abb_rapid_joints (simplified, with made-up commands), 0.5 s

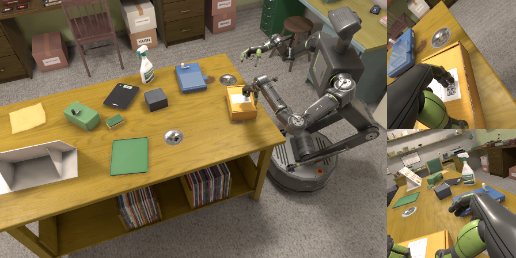R joints 21 36 -7 137 37 -70 78, 472 -147 974, 40 75 -53, 92 -36 18, 73, tips 14 3 125, 23 90 126, 6 91 125, -10 40 66, -22 39 59. L joints 73 35 -68 102 81 -74 -5, 468 60 862, -4 11 -99, -38 92 11, 73, tips 15 -3 125, 24 -91 125, 6 -91 125, -10 -40 66, -21 -39 59. Torso joints 312. Base. Camera 764 1362 2125, 3 -65 -76, -100 -1 -3
T_ROB_R: MoveAbsJ [20.8,35.6,-7.4,137.2,36.9,-70.5,77.9], v10, fine, tool0;
T_ROB_R: g_MoveTo 73.1;
T_ROB_R: Set_thumb [14.4,2.7,124.5];
T_ROB_R: Set_index [23.3,90.4,125.7];
T_ROB_R: Set_middle [6.2,91.0,125.3];
T_ROB_R: Set_ring [-9.8,40.5,66.1];
T_ROB_R: Set_little [-21.6,39.3,59.3];
T_ROB_L: MoveAbsJ [73.3,35.0,-68.0,101.9,81.1,-74.1,-4.5], v10, fine, tool0;
T_ROB_L: g_MoveTo 73.0;
T_ROB_L: Set_thumb [15.3,-2.9,124.7];
T_ROB_L: Set_index [24.0,-91.0,124.8];
T_ROB_L: Set_middle [6.1,-90.8,125.2];
T_ROB_L: Set_ring [-9.9,-40.0,65.9];
T_ROB_L: Set_little [-21.3,-39.2,59.4];
Set_torso [311.7];
Set_base [0.0,0.0,0.0];

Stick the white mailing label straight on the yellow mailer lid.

T_ROB_R: MoveAbsJ [20.9,35.7,-7.3,137.3,36.9,-70.6,77.9], v10, fine, tool0;
T_ROB_R: Set_thumb [14.5,2.8,124.6];
T_ROB_R: Set_index [23.3,90.6,125.7];
T_ROB_R: Set_middle [6.1,91.2,125.1];
T_ROB_R: Set_ring [-9.8,40.4,65.9];
T_ROB_R: Set_little [-21.4,39.3,59.0];
T_ROB_L: MoveAbsJ [78.0,43.2,-58.2,94.4,97.5,-78.2,-17.7], v300, fine, tool0;
T_ROB_L: Set_thumb [15.3,-3.0,124.8];
T_ROB_L: Set_index [24.0,-90.9,125.8];
T_ROB_L: Set_middle [6.7,-90.6,125.6];
T_ROB_L: Set_ring [-9.5,-39.9,65.4];
T_ROB_L: Set_little [-21.1,-39.2,59.5];
Set_base [0.0,0.1,0.0];
